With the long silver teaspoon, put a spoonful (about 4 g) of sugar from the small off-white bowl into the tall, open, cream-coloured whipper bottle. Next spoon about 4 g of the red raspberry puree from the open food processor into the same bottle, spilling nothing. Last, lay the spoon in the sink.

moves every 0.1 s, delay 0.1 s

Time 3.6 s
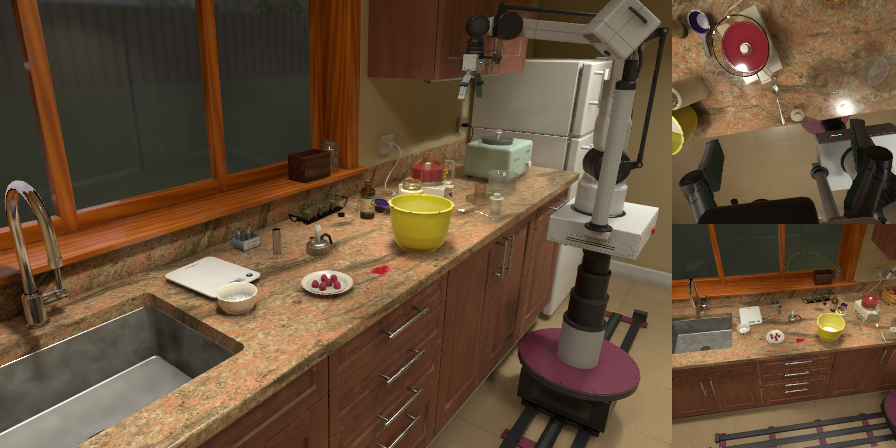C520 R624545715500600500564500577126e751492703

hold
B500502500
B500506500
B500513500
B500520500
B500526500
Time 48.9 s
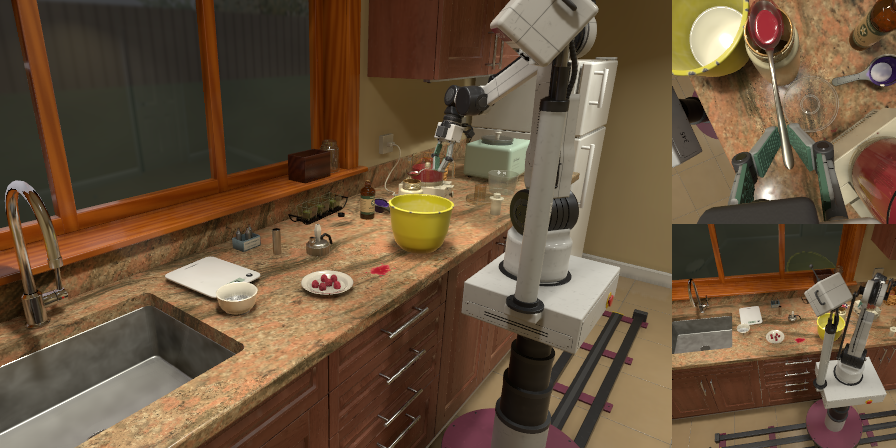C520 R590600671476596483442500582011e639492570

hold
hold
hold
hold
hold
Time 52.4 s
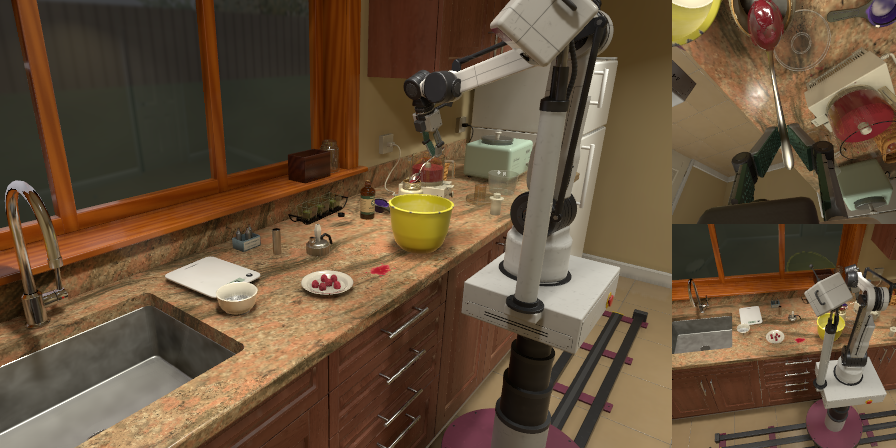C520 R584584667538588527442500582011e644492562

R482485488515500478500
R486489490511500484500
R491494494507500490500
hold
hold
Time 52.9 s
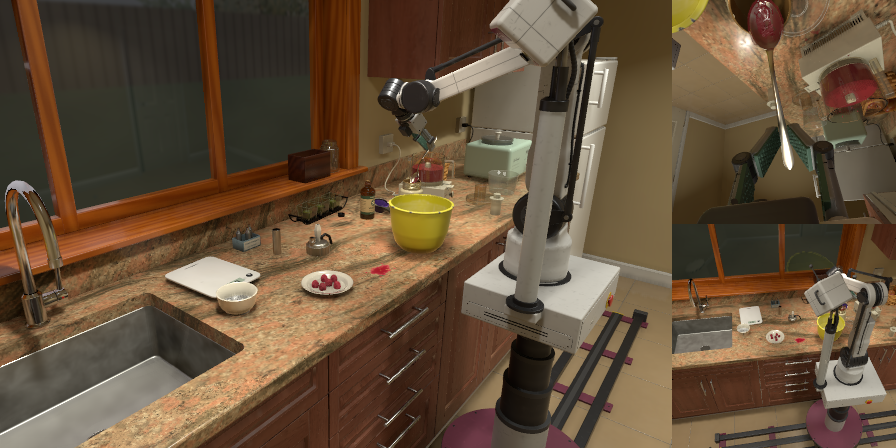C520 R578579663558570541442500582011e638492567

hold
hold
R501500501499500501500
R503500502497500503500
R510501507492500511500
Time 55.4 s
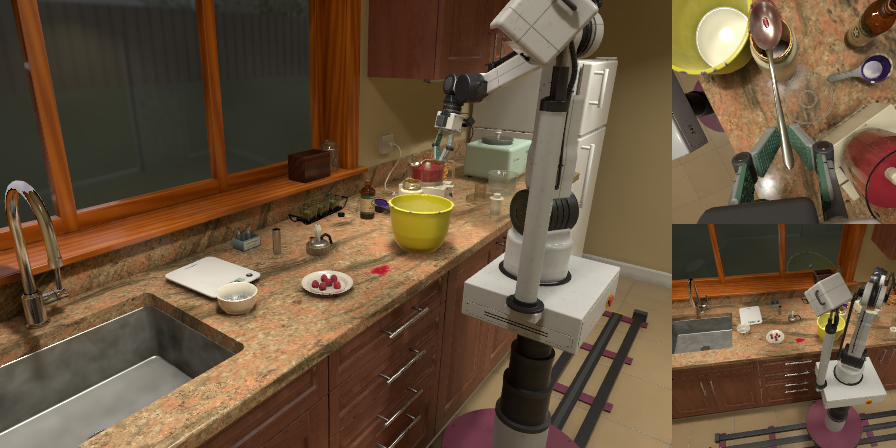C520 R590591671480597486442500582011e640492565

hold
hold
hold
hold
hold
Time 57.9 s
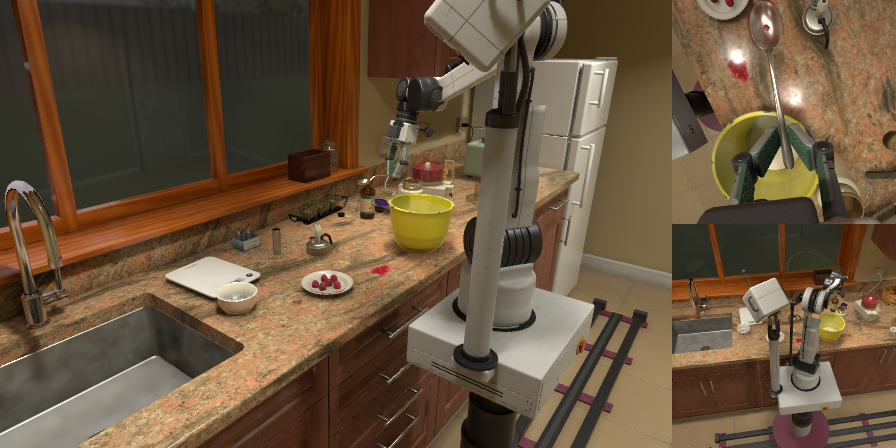C520 R539591610480597485442500581011e588492502

B499555500
B500549501
B499542501
B499534500
B500526500
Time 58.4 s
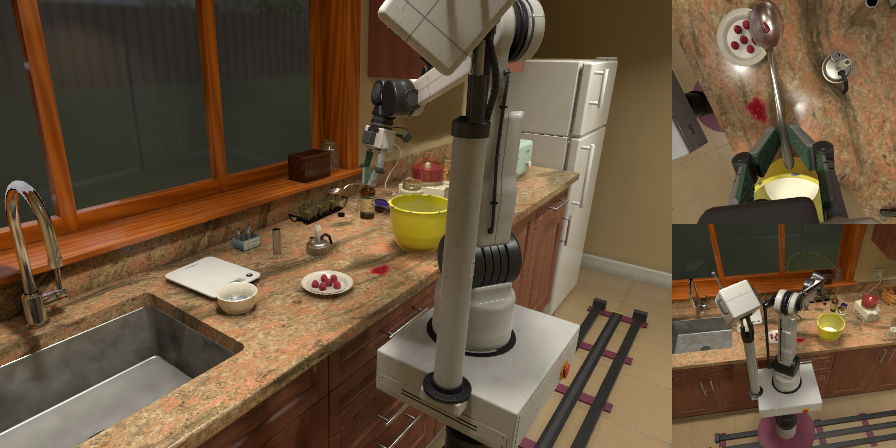C520 R522591589480597485441500581011e571492482

B500517500
B500508500
hold
hold
hold
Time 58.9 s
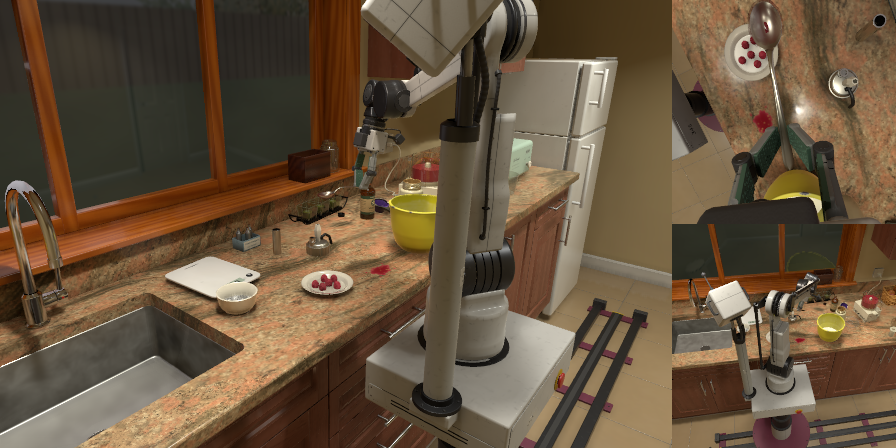C520 R518591584480597485441500581011e569492479

hold
hold
hold
hold
hold
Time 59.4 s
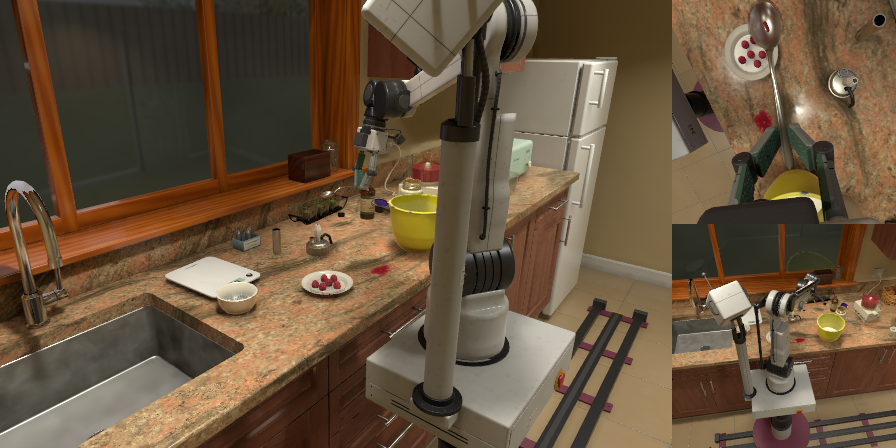C520 R518591584480597485441500581011e569492479

hold
hold
hold
hold
hold
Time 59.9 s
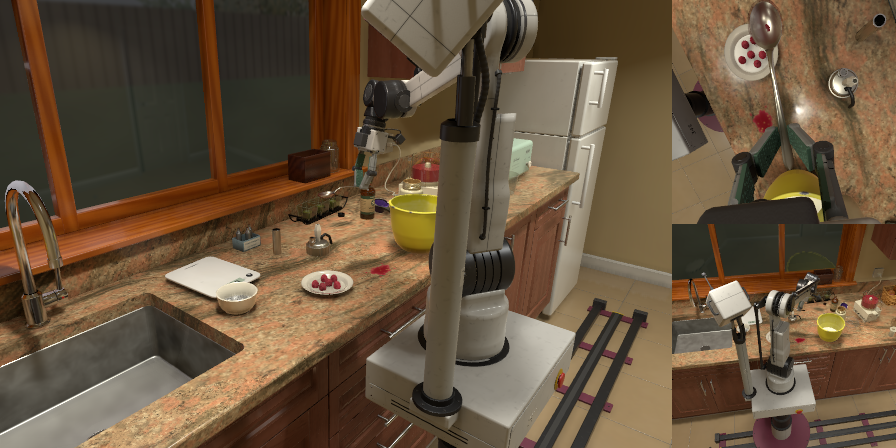C520 R518591584480597485441500581011e569492479

hold
hold
hold
hold
R494501496
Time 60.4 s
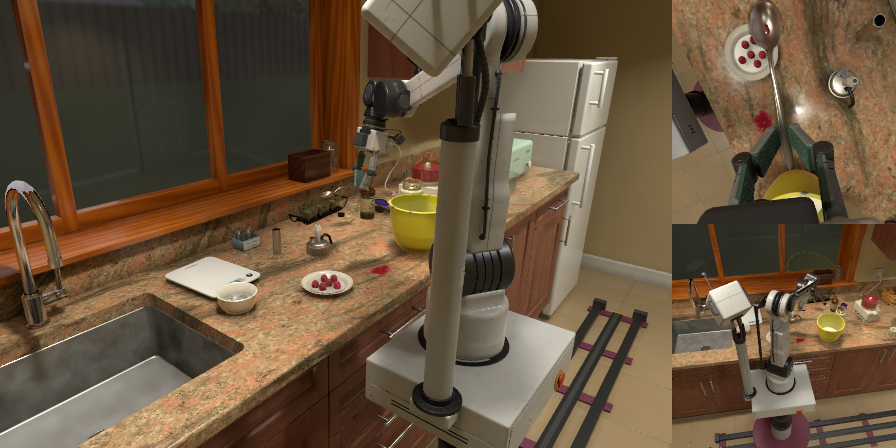C520 R518591584480597485441500581011e569492479

R485501492
R472503484500499499500
R459504477501498499500
R446506469501497499500
R437506463
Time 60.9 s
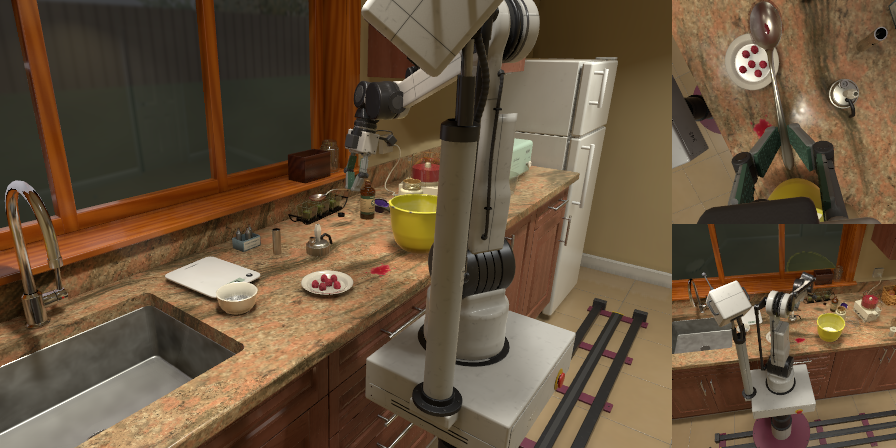C520 R507592579482597486440501580011e569492478

R432507461501497500500
R429507460501497500500
R428507459500497500500
R428507458500497500500
R428507458500497500500
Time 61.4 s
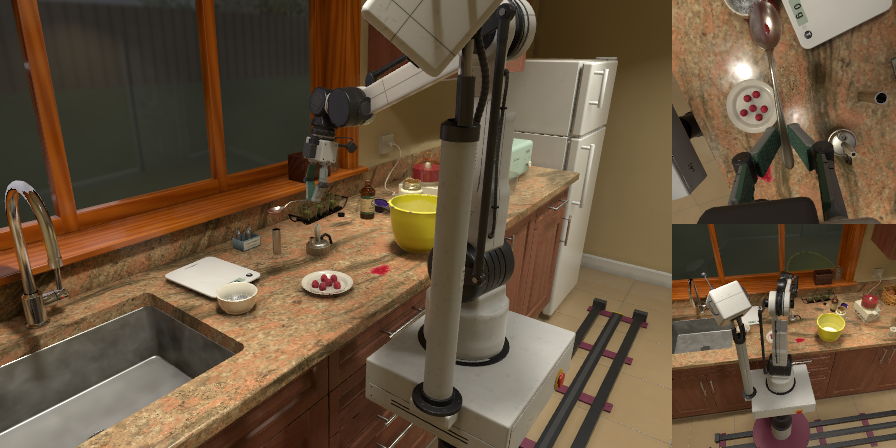C520 R482595564484598487437500578011e567492480

R429507458501497500500
R429508458501497500500
R431509456501498499500
R436512453500497499500
R442516449500497499500
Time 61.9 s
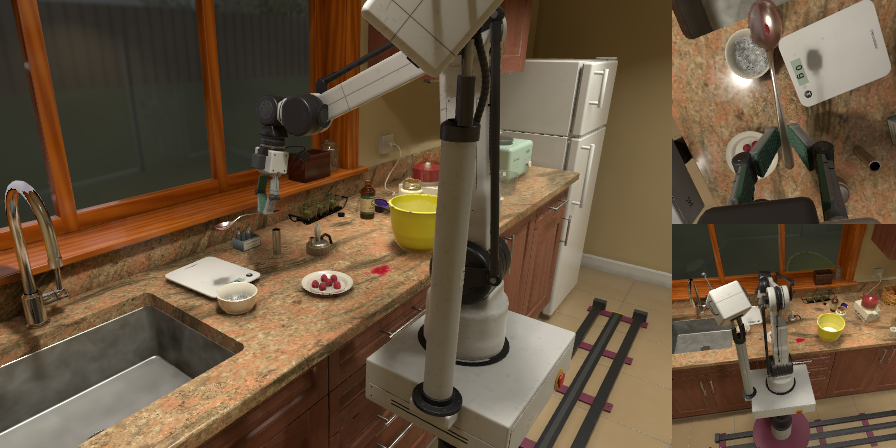C520 R452598547486598488434500575011e557493487

R449521444501497500500
R455525439501497500500
R459527436
R461528435500498499500
R462529435500497499500
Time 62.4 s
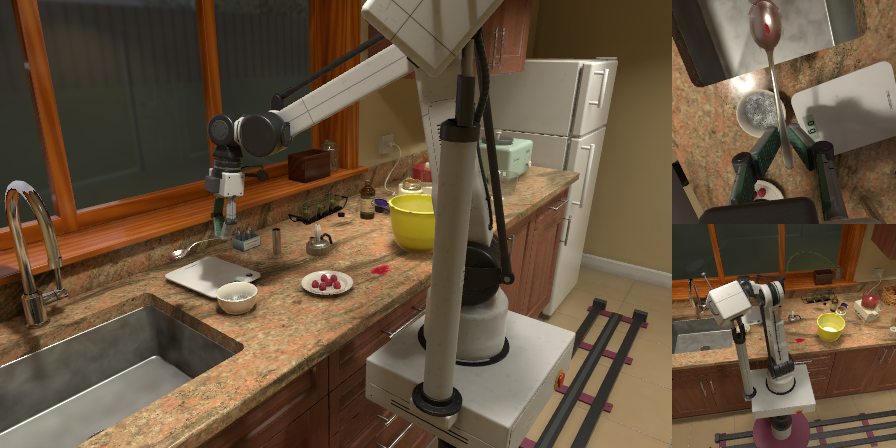C520 R428608521489599490431500572011e542496488

R462529435501497499500
R462529434501497499500
R462529434501497499500
R462529434
R462529436500497499500
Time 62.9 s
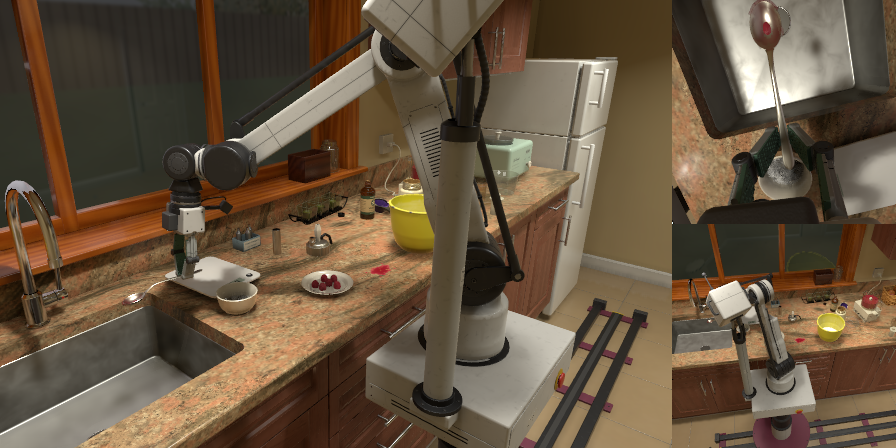C520 R412621493491599491428500570011e525501484

R466527441
R470523448500498500500
R477517460500498500500
R484512472
R491507485500499500500
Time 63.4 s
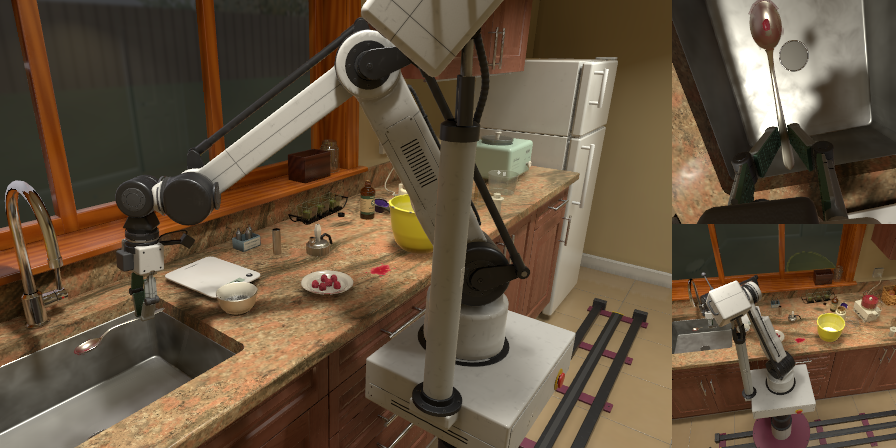C520 R399630471492599492426500567011e511508478

R496503493
hold
hold
hold
hold
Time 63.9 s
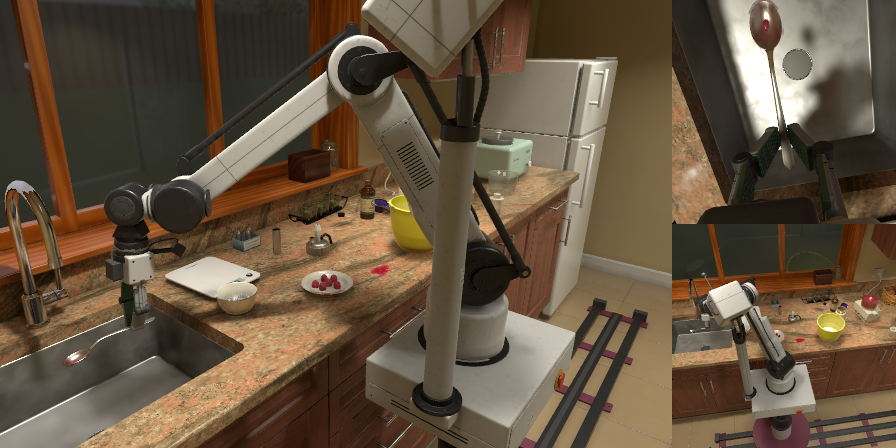C520 R397632468493599492426500567011e510509477

hold
hold
hold
hold
hold
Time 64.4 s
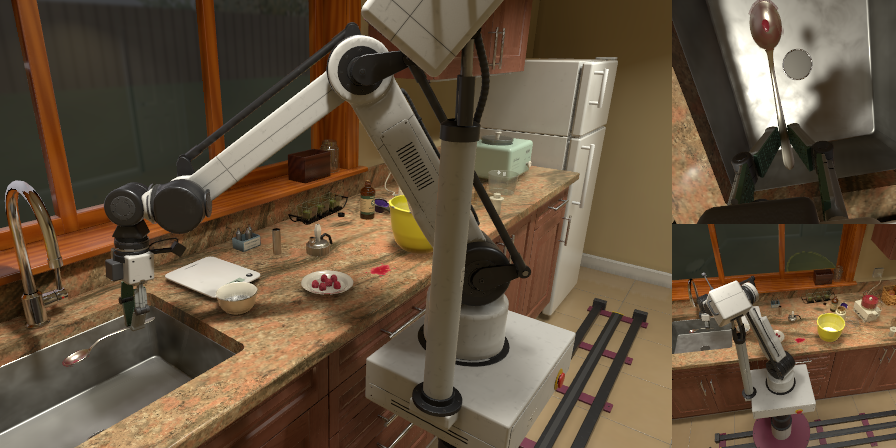C520 R397632468493599492426500567011e510509477

hold
hold
hold
hold
hold
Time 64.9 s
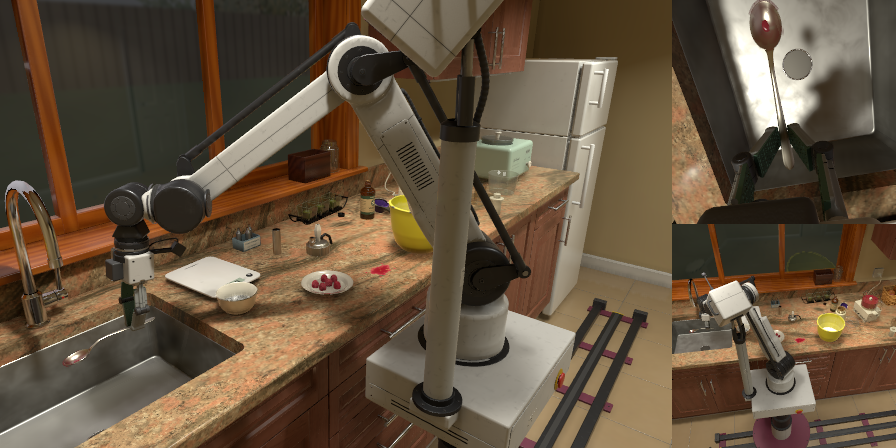C520 R397632468493599492426500567011e510509477

hold
hold
hold
hold
hold
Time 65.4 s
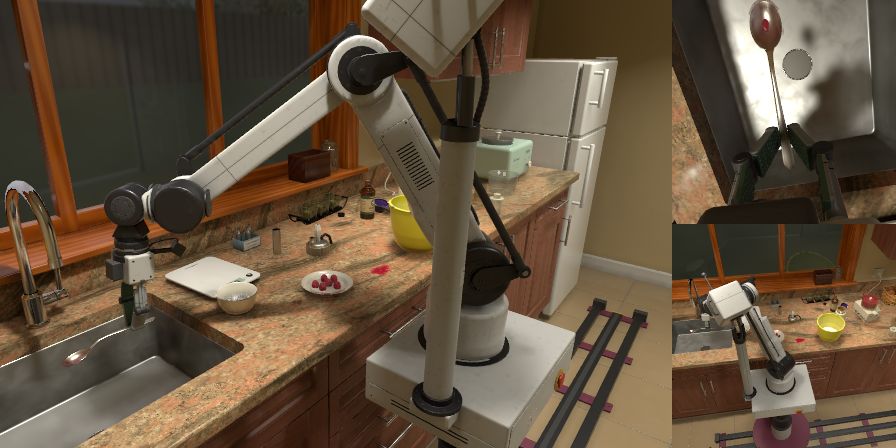C520 R397632468493599492426500567011e510509477

hold
hold
hold
hold
hold
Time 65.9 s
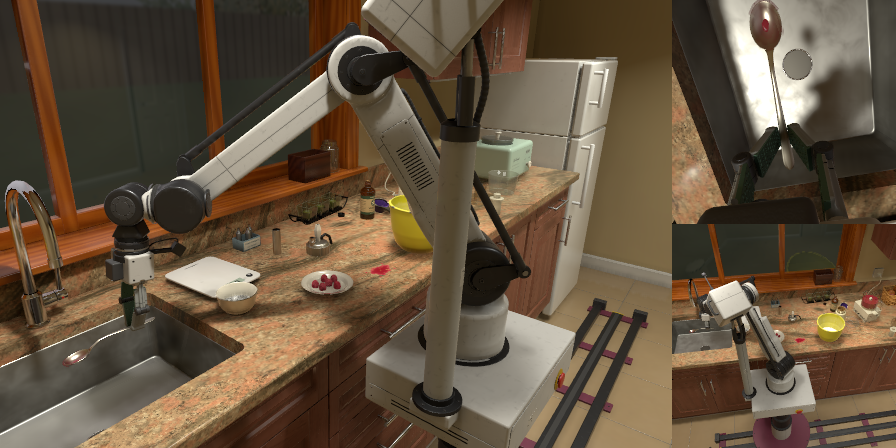C520 R397632468493599492426500567011e510509477

hold
hold
hold
hold
hold
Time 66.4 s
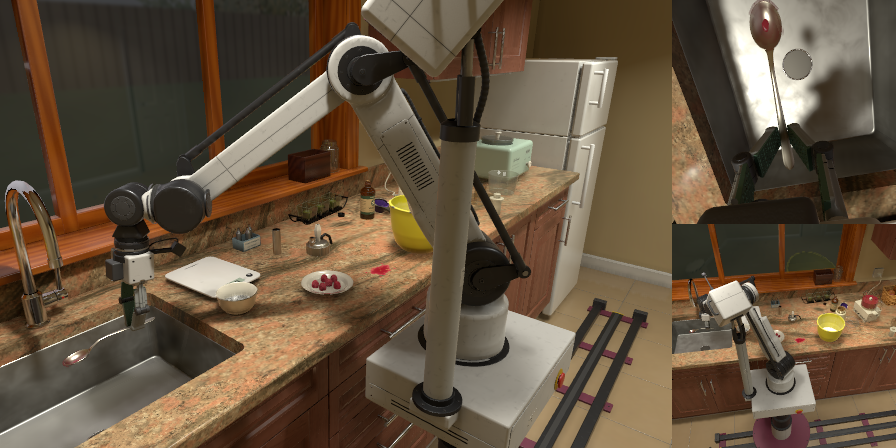C520 R397632468493599492426500567011e510509477

hold
hold
hold
hold
hold
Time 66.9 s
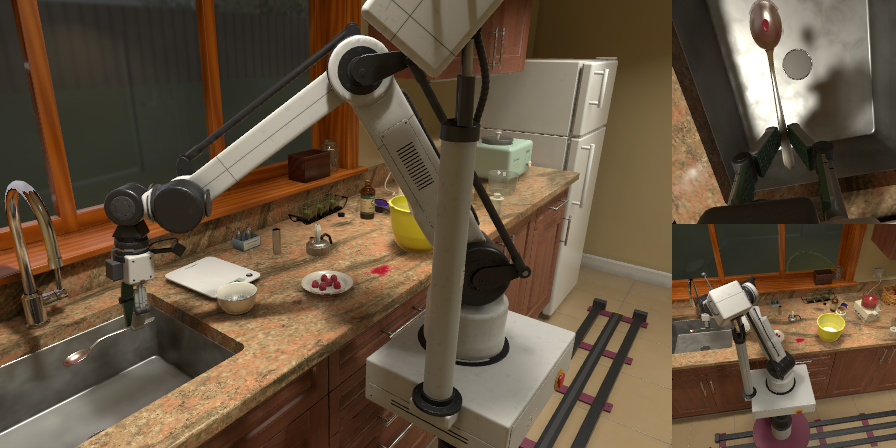C520 R397632468493599492426500567011e510509477

hold
hold
hold
hold
hold
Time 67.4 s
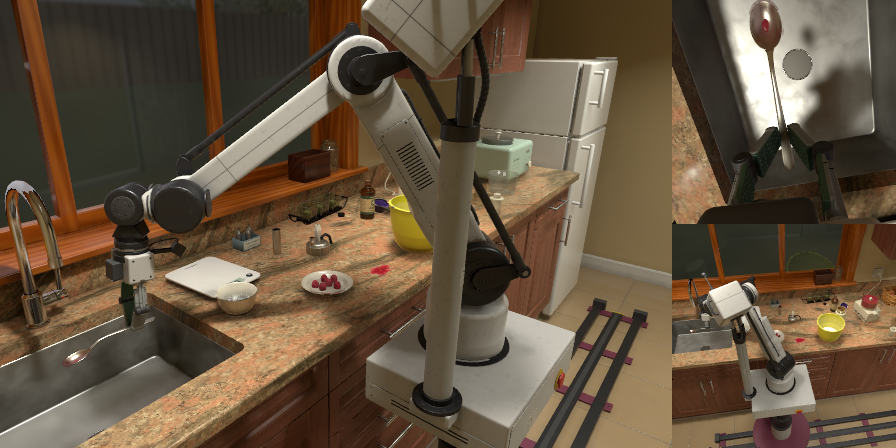C520 R397632468493599492426500567011e510509477

hold
hold
hold
hold
hold
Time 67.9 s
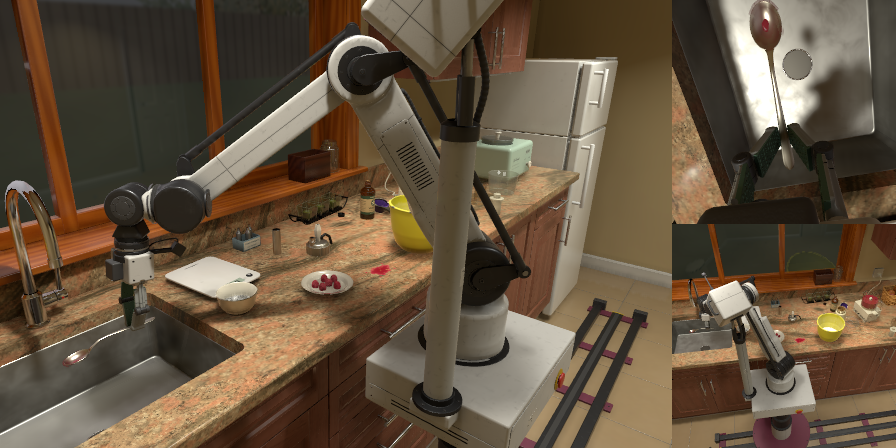C520 R397632468493599492426500567011e510509477

hold
hold
hold
hold
hold
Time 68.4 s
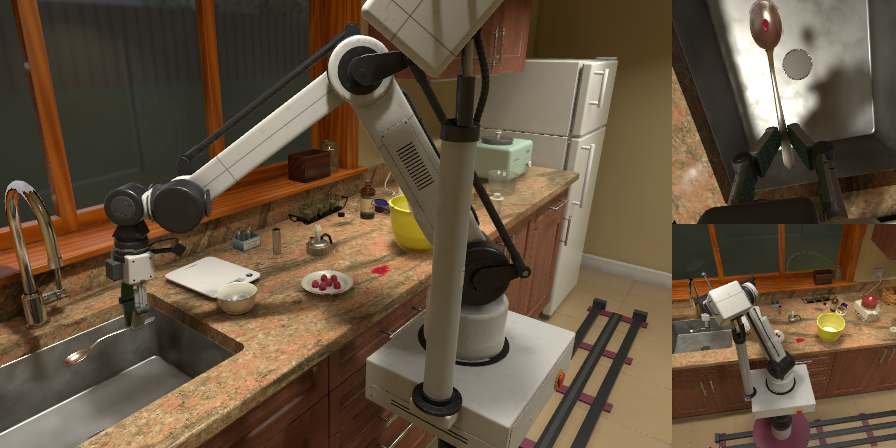C520 R397632468493599492426500567011e510509477

hold
hold
hold
hold
hold
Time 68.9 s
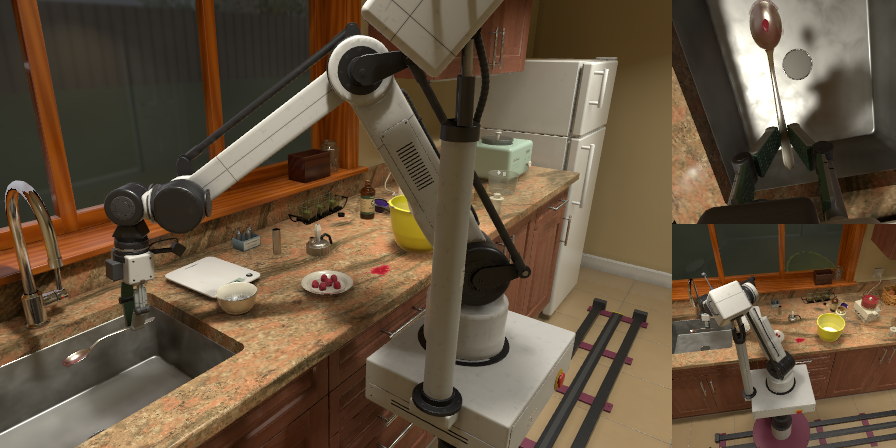C520 R397632468493599492426500567011e510509477

hold
R498509499
R494520498499500501500
R489538496498500502500
R484553494497500502500
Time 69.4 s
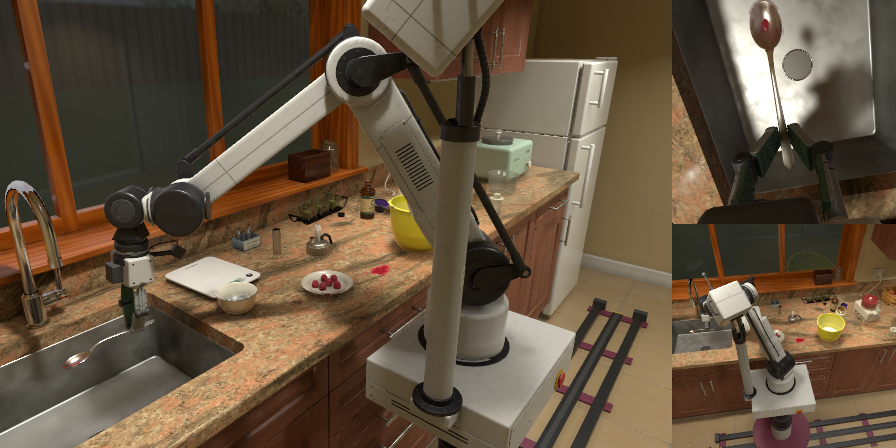C520 R396636468492599491426500567011e506511477

R481564493497500503500
R480569492496500503500
R482570493496500503500
R485569494496500503500
R490568496497500503500
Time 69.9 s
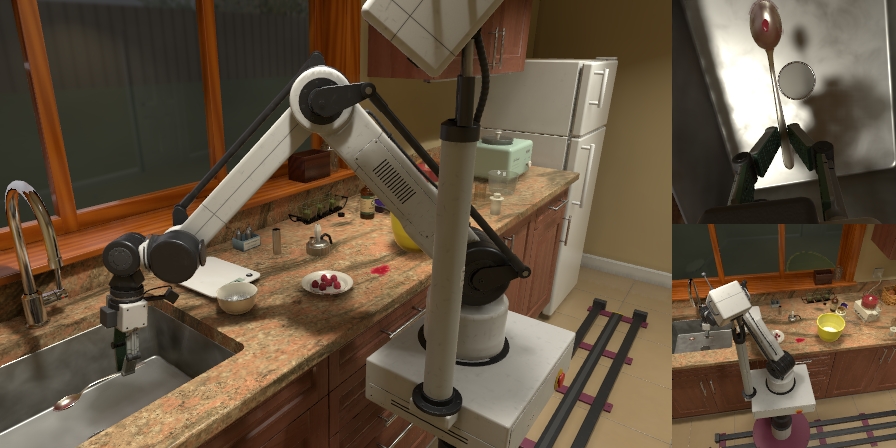C520 R389660465488598487426500567011e491523477

R495567498497500503500
R498563499497500503500
R499557500
R500545500498500501500
R500534500
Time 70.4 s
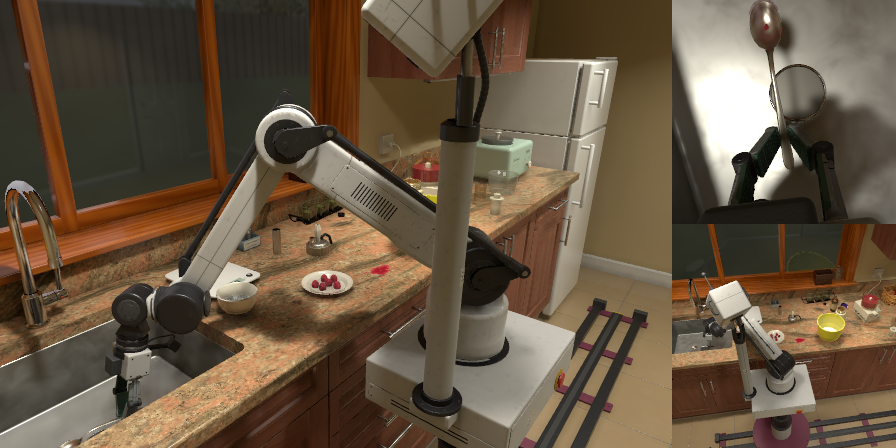C520 R386690464484597482426500567011e475543477

R500521500
R500513500
hold
hold
hold
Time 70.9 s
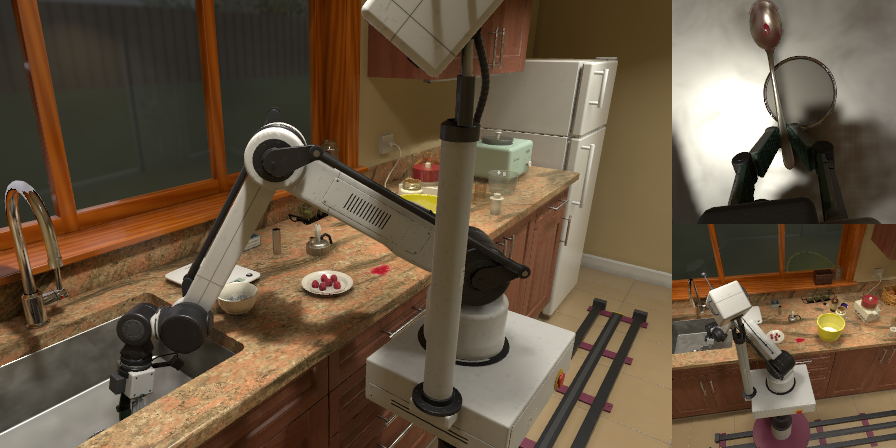C520 R386698464484597481426500567011e472547477

hold
hold
hold
hold
hold
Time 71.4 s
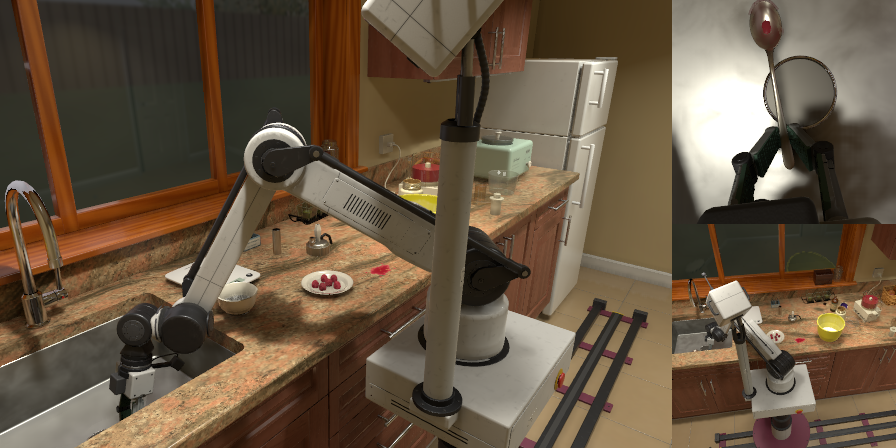C520 R386698464484597481426500567011e472548477

hold
hold
R500500500500500500529
hold
hold
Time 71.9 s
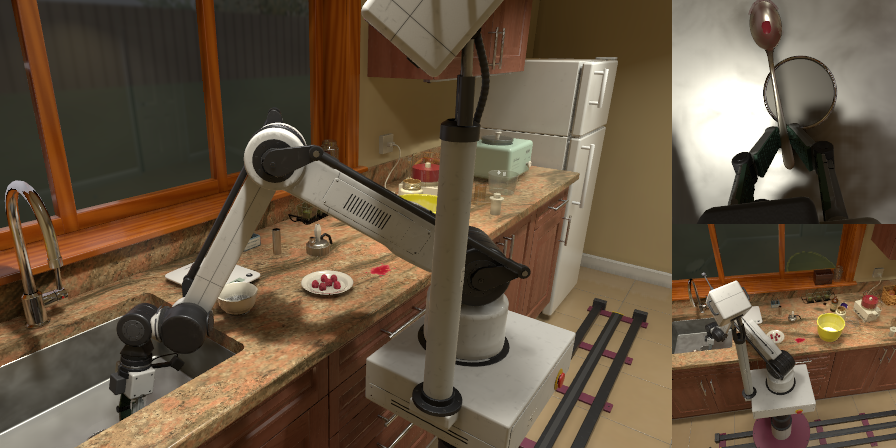C520 R386698464484597481426500567015e472548477

hold
hold
hold
R500498500
R500495500
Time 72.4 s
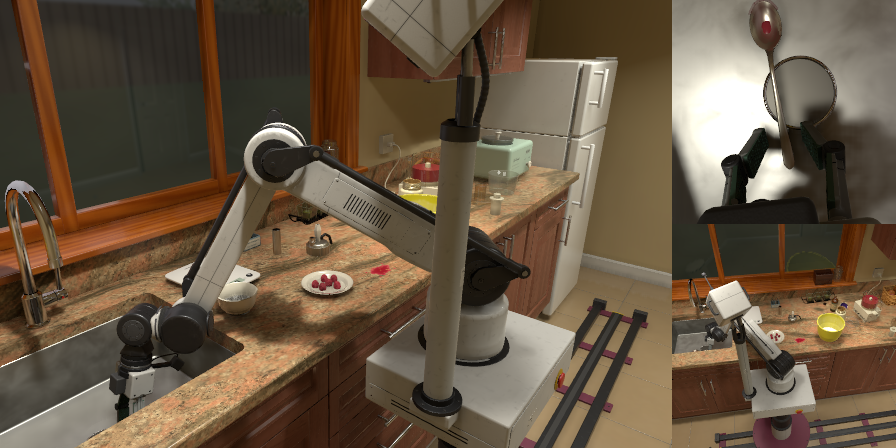C520 R386698464484597481426500567040e472547477

R501488500
R501479500
R503468499501500500540
R504456499502500499540
R507445499502500498540
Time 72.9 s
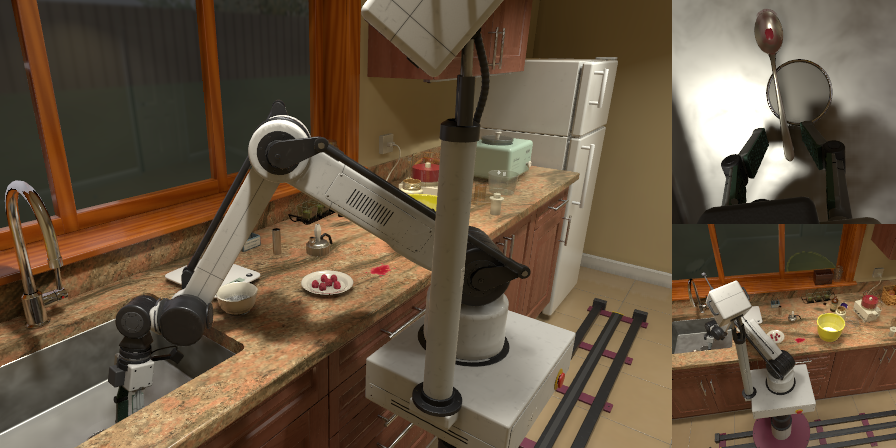C520 R386690464484597482426500567046e477540477

R509437499503500498540
R511431498503500497540
R512428498504500497540
R512427498504500497534
R512427498504500497500
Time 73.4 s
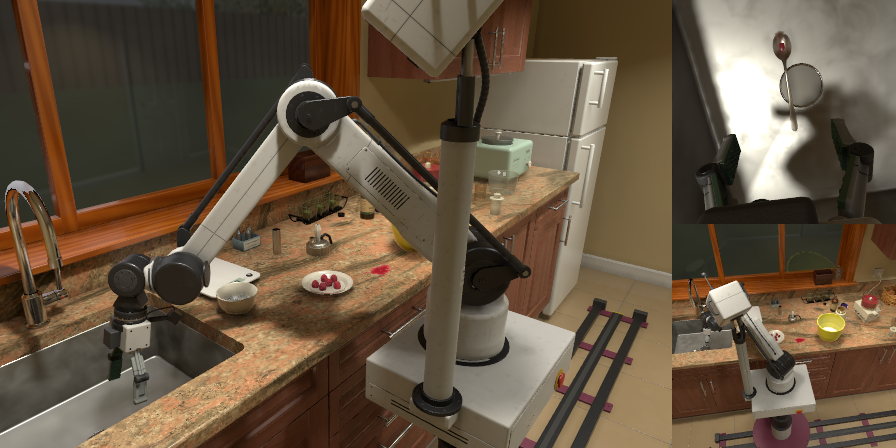C520 R390662464488598486425500567113e493522476

R512429497503500497500
R511435497503500497500
R509447498503500498500
R507461499
R504475500501500499500
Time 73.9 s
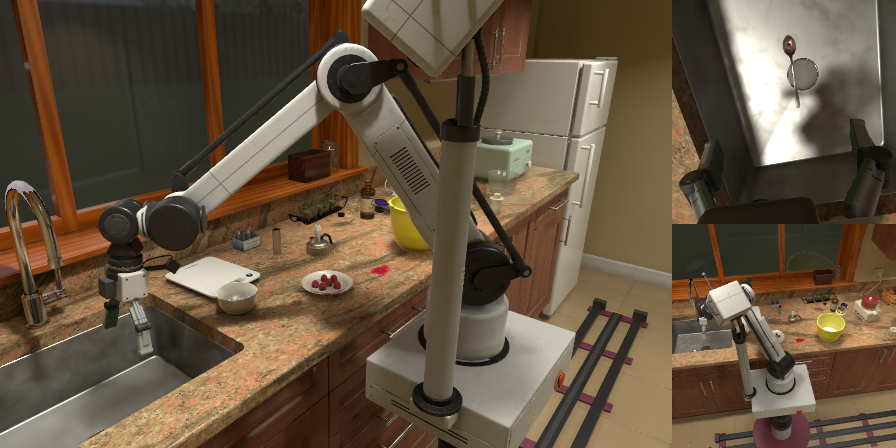C520 R395635462492599491425500567126e508510475

hold
R500495500
hold
hold
hold
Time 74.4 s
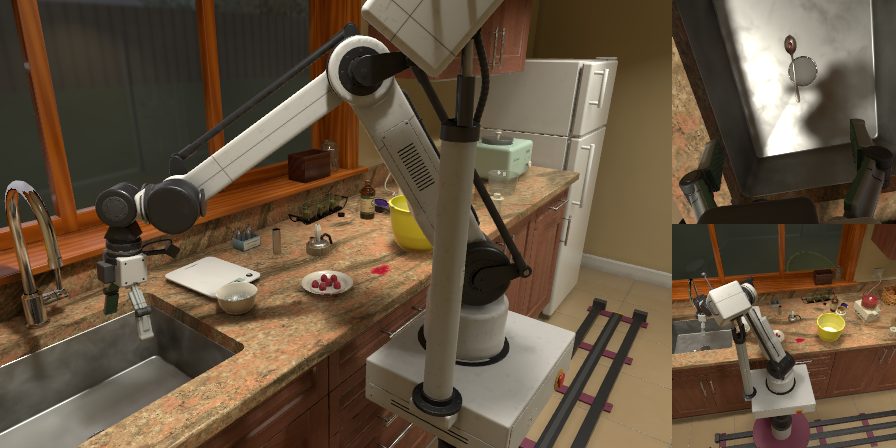C520 R396630462493599491425500567126e510509475

hold
hold
hold
hold
hold
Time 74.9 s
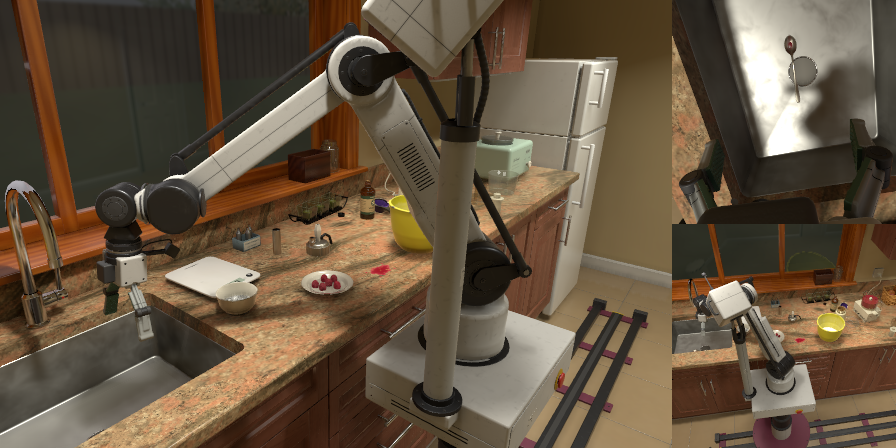C520 R396630462493599491425500567126e510509475

hold
hold
hold
hold
hold
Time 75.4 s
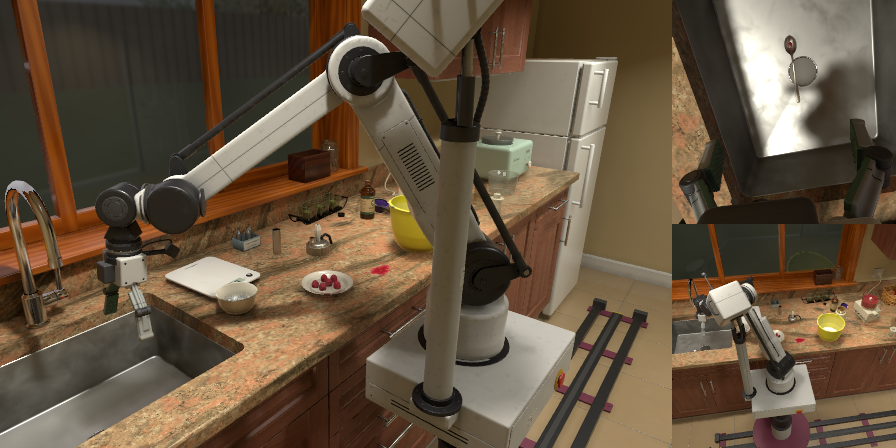C520 R396630462493599491425500567126e510509475

hold
hold
hold
hold
hold
